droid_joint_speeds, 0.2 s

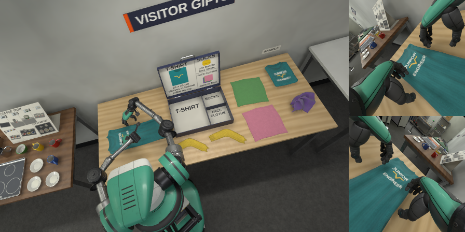R joints 79 28 -52 47 93 -84 -65, 638 -197 895, -5 2 -100, 23 97 1, 56, tips 15 11 124, 21 82 125, 4 82 125, -13 83 121, -28 84 109. L joints 95 -3 -94 82 -127 102 -61, 500 -108 895, 3 -5 -100, -81 -58 0, 56, tips 15 -11 124, 21 -82 125, 4 -82 125, -13 -83 121, -28 -85 109. Torso joints 220. Base. Camera -269 -167 2270, 44 -20 -87, -65 -75 -16

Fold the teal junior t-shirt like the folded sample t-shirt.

[0.03, -0.29, -0.03, -0.64, 0.01, -0.11, -0.71, 0.42, 0.000, 0.000, 0.000, 0.000, 0.000, 0.000, 0.000, 0.000, 0.000, 0.000, 0.000, 0.000, 0.000, 0.000, 0.000, -0.32, -0.37, -0.02, -0.54, -0.24, 0.09, 0.21, 0.42, 0.000, 0.000, 0.000, 0.000, 0.000, 0.000, 0.000, 0.000, 0.000, 0.000, 0.000, 0.000, 0.000, 0.000, 0.000, -0.005, 0.000, 0.000, 0.00]
